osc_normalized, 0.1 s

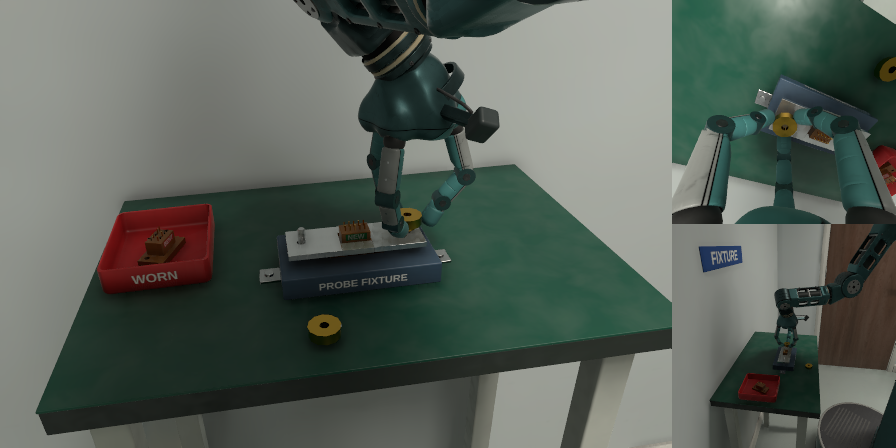R 389 255 58, 0 0 -100, -40 92 0, 27, tips 0 -21 151, 19 11 152, -19 11 152. Base. Camera -102 129 326, 81 34 -48, 37 -93 -4

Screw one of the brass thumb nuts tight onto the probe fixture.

[-0.001, -0.002, 0.003, -0.008, -0.005, 0.326, 0.57, 0.000, -0.011, 0.001, 0.013, 0.007, 0.000, -0.007, 0.007, 0.000, 0.000, 0.000, 0.000]
